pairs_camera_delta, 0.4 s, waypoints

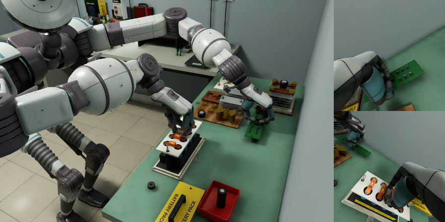R 46 68 919, 6 84 53, 87 22 -45, 9, tips 22 39 153, 23 80 155, 9 56 79. L 378 48 1078, 10 85 52, -91 -14 40, 3, tips 25 -41 133, 28 -72 135, 9 -56 79. Base. Camera 674, -5 -84 -54

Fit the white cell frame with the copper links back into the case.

R: position x=+0 y=+9 z=+6 rotation rx=+0.0 ry=+0.1 rz=+0.0 grip=-9 thumb thumb_x=+2 thumb_y=+11 thumb_z=-3 index index_x=+2 index_y=-10 index_z=-3 middle middle_x=+0 middle_y=-1 middle_z=+1 | L: position x=+0 y=+0 z=+0 rotation rx=+0.1 ry=-0.2 rz=+0.1 grip=-3 thumb thumb_x=+1 thumb_y=-6 thumb_z=-2 index index_x=+1 index_y=+8 index_z=-4 middle middle_x=+0 middle_y=+1 middle_z=+1 | base forward=+0 left=+0 turn_left=+0.0
